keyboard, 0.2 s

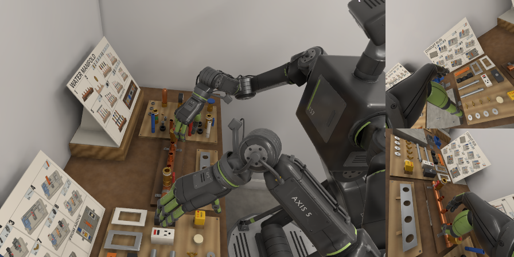R 34 682 786, -1 100 1, -71 -1 -71, 39, tips 15 19 124, 24 74 126, 7 74 126, -10 40 66, -22 39 59. L 36 522 355, 0 100 0, 100 0 8, 96, tips 15 12 123, 21 -106 124, 4 -106 125, -13 -107 122, -28 -104 102. Base. Camera 1635, 5 64 77, 100 -8 0

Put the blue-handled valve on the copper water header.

R> d19 f4 w43 x1
